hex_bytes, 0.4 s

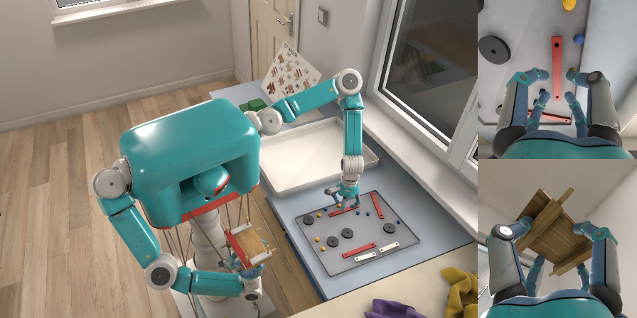R -32 900 591, 0 -100 1, 48 -1 -88, 93, tips 0 -53 123, 39 0 123, 0 53 123, -41 0 124. L 346 1151 950, 1 100 0, -90 1 43, 40, tips 0 27 123, 27 0 123, 0 -27 124, -26 0 123. Base. Camera 1203, -4 68 73, 100 6 0

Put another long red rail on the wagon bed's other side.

80080080080080080060C80080080080080080080080080080080080081980A915800800800ADF800800800800800800800800800800800800800800800
